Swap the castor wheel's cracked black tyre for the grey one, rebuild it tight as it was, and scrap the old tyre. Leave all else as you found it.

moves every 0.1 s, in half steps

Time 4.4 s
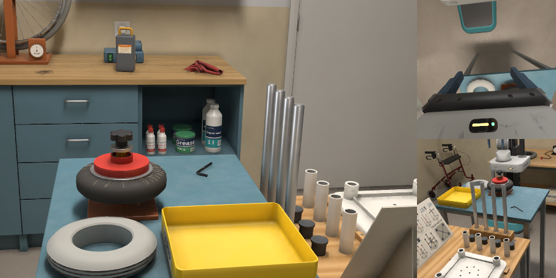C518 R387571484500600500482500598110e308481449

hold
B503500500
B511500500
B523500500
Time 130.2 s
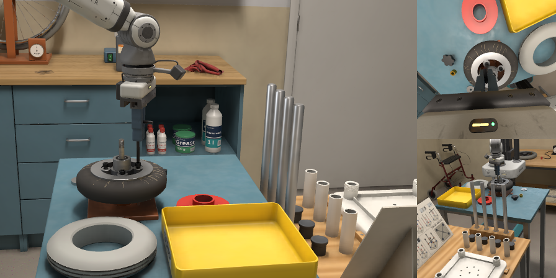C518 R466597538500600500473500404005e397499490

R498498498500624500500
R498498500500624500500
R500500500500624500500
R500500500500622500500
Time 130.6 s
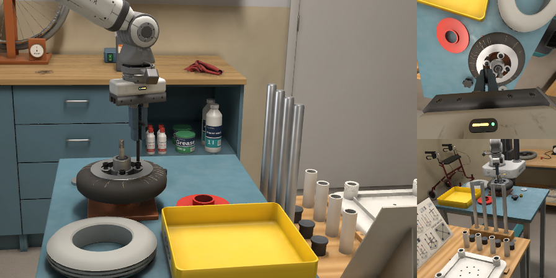C518 R466597538500600500409500459005e397499490

R500500500500624502500
R498500500500624502500
R498500500500624500500
R498500500500622500500
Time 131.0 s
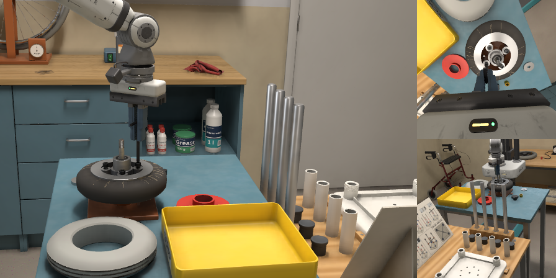C518 R466597538500600500406500534005e397499490

R500498500500624500500
R500500500500624502500
R500500500500624500500
R500500500500624500500
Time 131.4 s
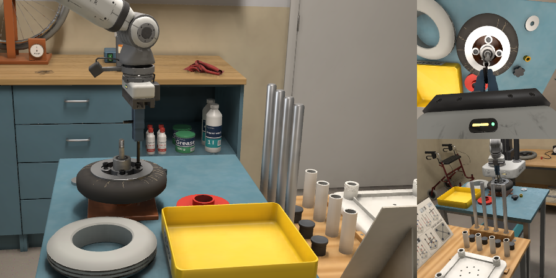C518 R466597538500600500477500597005e397499490

R500498500500624500500
R500500500500622500500
R500500500500622500500
R500500502500624500500
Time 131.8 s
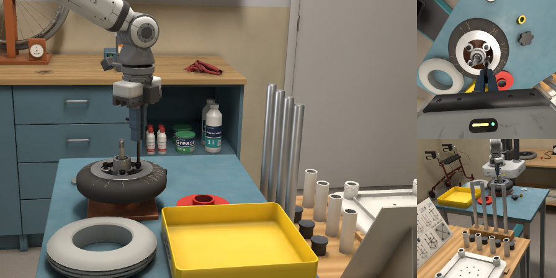C518 R466597538500600500560500580005e397499490

R500498502502624500500
R500500500502624500500
R500498498500624500500
R500500500500616502500
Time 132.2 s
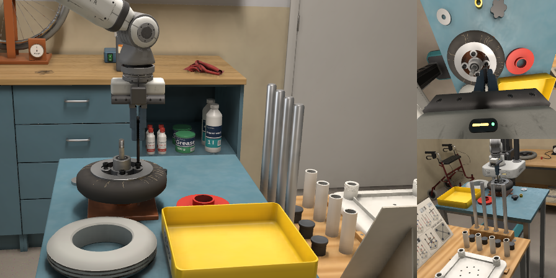C518 R466597538500600500600500505005e397499490

R500502500500574500500
R500504500500530500500
R500506500
R500510500
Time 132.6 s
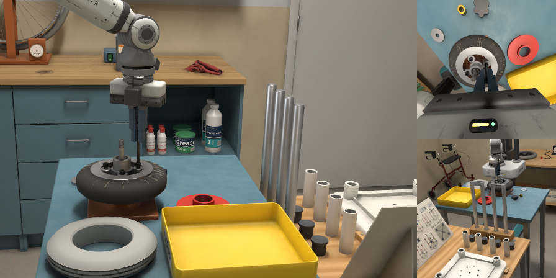C518 R466598538499600500598501482005e397500490

hold
hold
hold
R500500500500454500500
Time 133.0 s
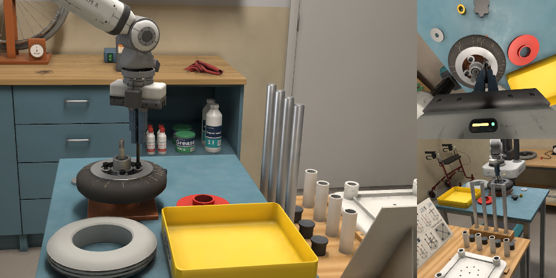C518 R466598538499600500599501484005e397500490

R500500500500408498500
R500500500500384498500
R500500500500382500500
R500500500500382500500
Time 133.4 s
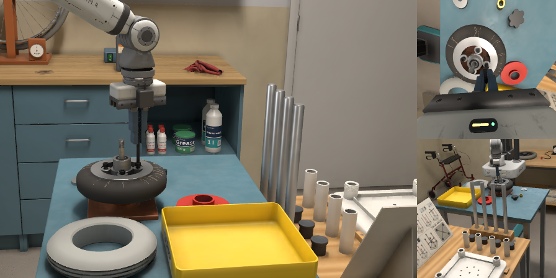C518 R466598538499600500579501561005e397500490

R500500500500384500500
R500500500500384498500
R500500500500382498500
R500500500500382500500
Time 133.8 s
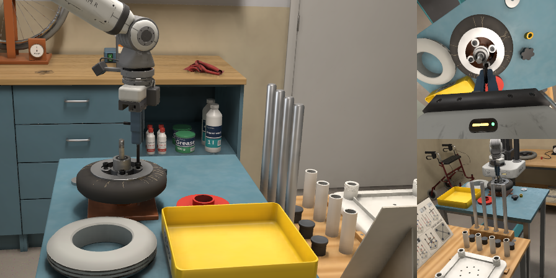C518 R466598538500600500508500600005e397500490

R500500500500382500500
R500500500500384500500
R500500500502384498500
R500500500502382500500
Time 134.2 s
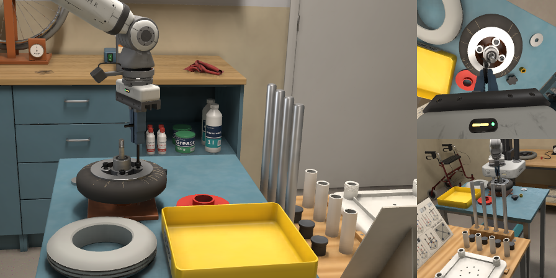C518 R466598538500600500432500573005e397500490

R500500500500382500500
R500500500500384500500
R500500500500384500500
R500500500500382500500
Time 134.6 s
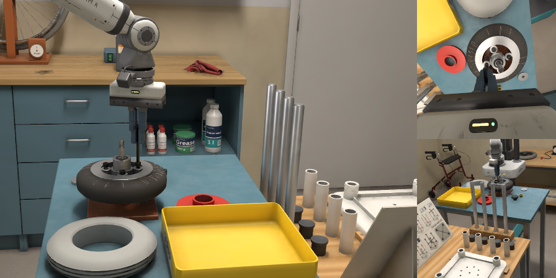C518 R466598538500600500400500499005e397500490

R500500500500382500500
R500500500500382500500
R500500500502382500500
R500500500500384500500
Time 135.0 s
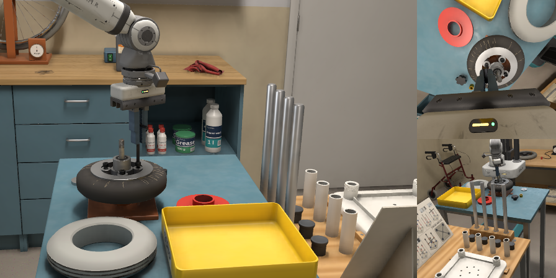C518 R466598538500600500434500425005e397500490

R500498502500392500500
R500490502500428500500
R500484500500474500500
R500484496502520500500
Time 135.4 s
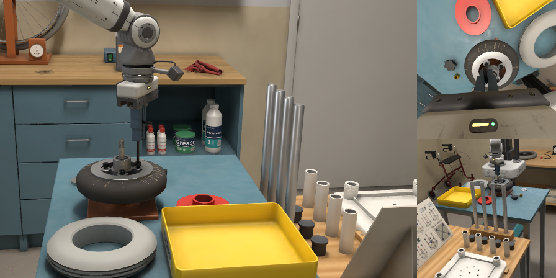C518 R466596538499600500468500405005e397499490

R501494492500552500500
R503498488500582500500
R503500486500602500500
R501498486500614500500
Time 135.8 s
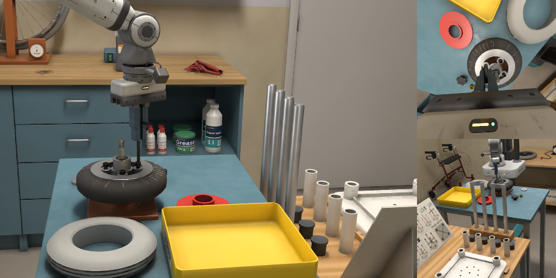C518 R467596535500600500420500441005e396499489

R501500486500616500500
R503500486500616500500
R503498486500618500500
R501498484500618502500
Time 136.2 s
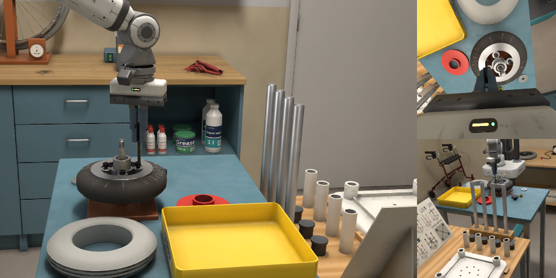C518 R467596533500600500402500520005e396498487

R501498484500618502500
R501500486500618502500
R499500488500618500500
R495500490500616500500
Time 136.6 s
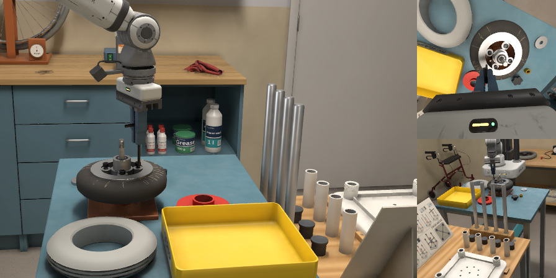C518 R467596530500600500449500586005e396497486

R491498493500616500500
R490498497500618502500
R486500499500618502500
R486500499500618500500
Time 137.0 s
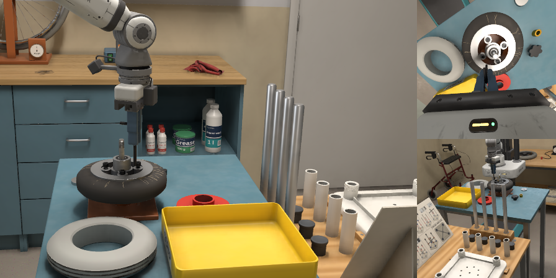C518 R465596529499600500530500595005e395496485

R486500497500618500500
R486498497500618500500
R484500497500616500500
R484500497500616500500
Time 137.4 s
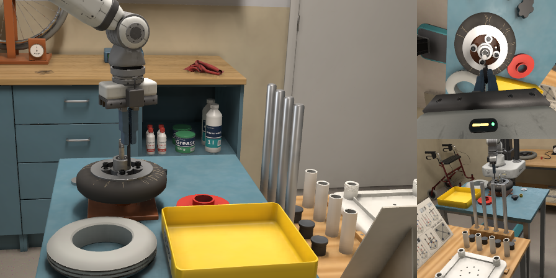C518 R462596528500600500591500542005e392495484

R486500497500616500500
R488500497500606502500
R490500499500590500500
R494506498500558500500
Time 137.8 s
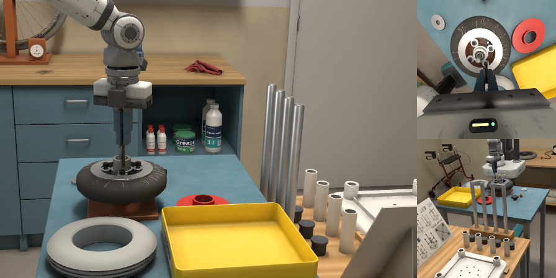C518 R460596528500600500596500474005e391494484

R496512500500530500500
hold
R500504500500504500500
hold
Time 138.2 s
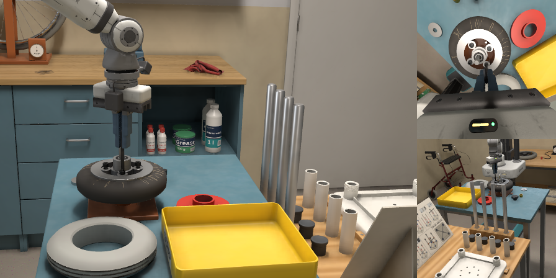C518 R459598528500600500594500466005e391494484

hold
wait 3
R500502500
R498504500
R498506500
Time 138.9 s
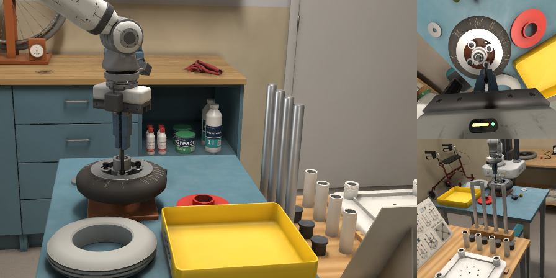C518 R459598528500600500594500466005e391494484

R500508500
hold
R500502500
hold
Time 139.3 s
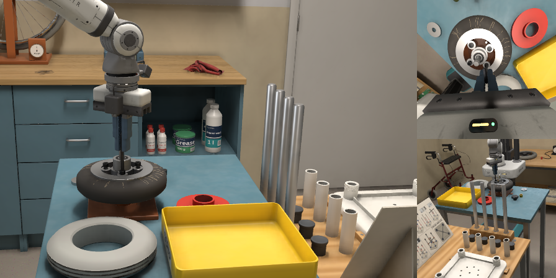C518 R459599528500600500594500466005e392494484

hold
R500500500500454500500
R500500500500408500500
R500500500500384500500
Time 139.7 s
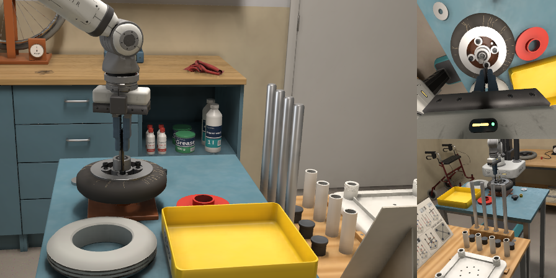C518 R459599528500600500600500506005e391494484

R498500500500384500500
R498500500500384500500
R500500500500382500500
R500500500500382500500
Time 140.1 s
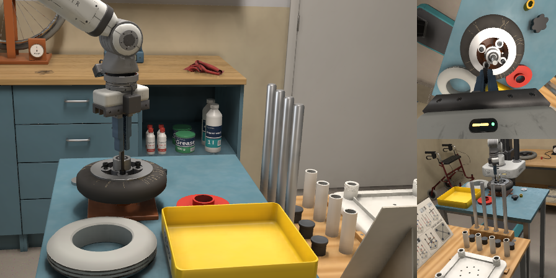C518 R459599528500600500562501578005e391494484

R500500500500384500500
R500500500500384500500
R500500500500382500500
R500500500502382500500
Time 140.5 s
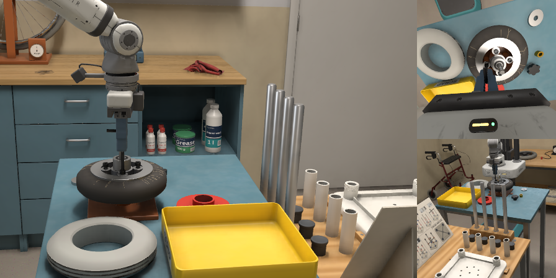C518 R459599528500600499494501600005e391494484

R500500500502384500500
R500500500500384498500
R500500500500382498500
R500500500500382500500
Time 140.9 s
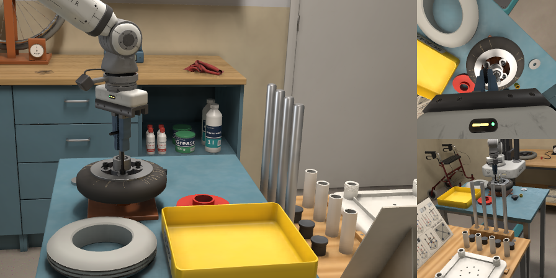C518 R459599528500600500416500554005e391494484

R500500500500384500500
R500500500500384500500
R500500500500382500500
R500500500500382500500
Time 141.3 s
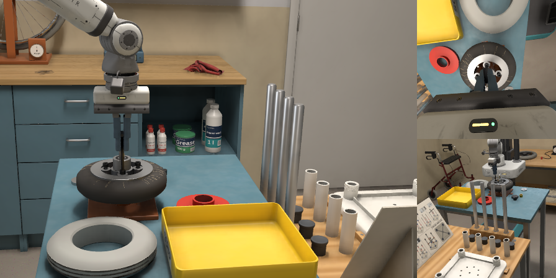C518 R459599528500600500403500475005e391494484

R500500500500384500500
R500500500500384500500
R500500500500384500500
R500500500500382500500
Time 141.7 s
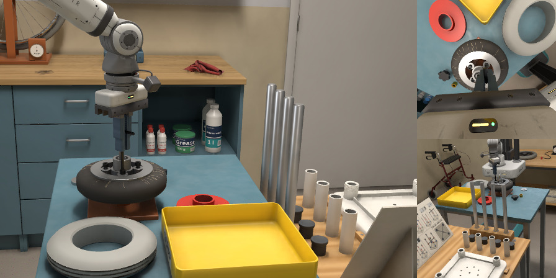C518 R459599528500600500453500412005e391494484

R498500500500382500500
R498500500500382500500
R498498500500392500500
R498492500500430500500
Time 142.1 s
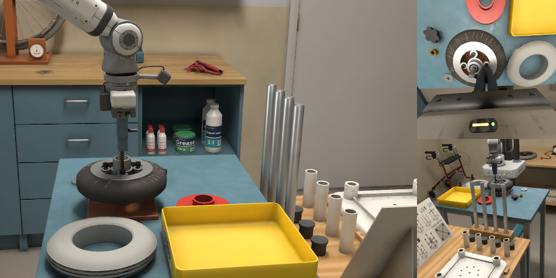C518 R459599528500600500529500404005e391494484

R500486500500480500500
R500486500500544500500
R500494500500594502500
R500500500500618502500
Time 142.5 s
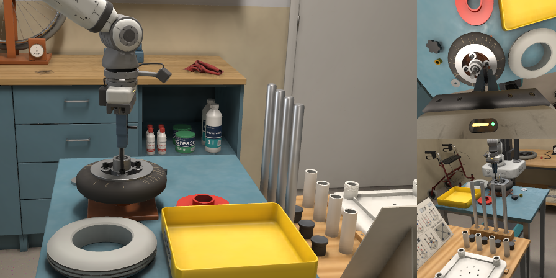C518 R459597528500600500491500400005e391494484

R500500498500622500500
R498500498500622500500
R498500500500622500500
R500500500500624500500
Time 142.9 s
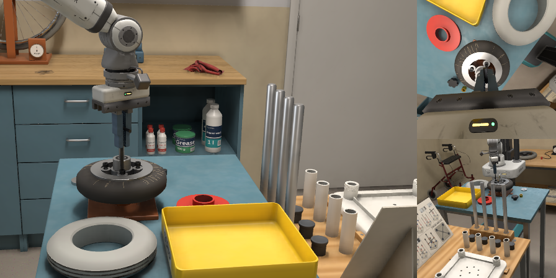C518 R459597528500600500418500443005e391494484

R500498500500624500500
R498498500500624502500
R498500500500624502500
R500500500500624500500
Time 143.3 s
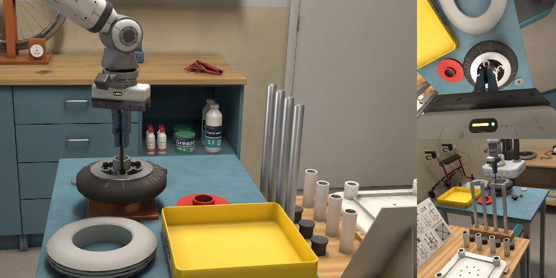C518 R459597528500600500404500527005e391494484

R500500500500622500500
R500498500500622500500
R500500500500624502500
R500500500500624500500
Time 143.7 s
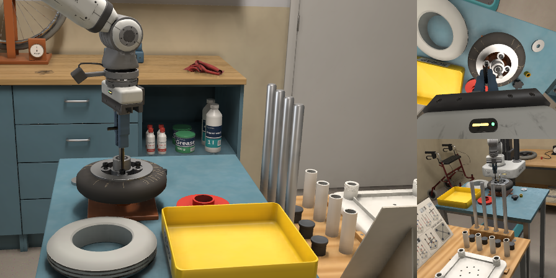C518 R459597528499600500459500591005e391494484

R498500500500624500500
R498498500500624500500
R500500500502624500500
R502500502502624500500
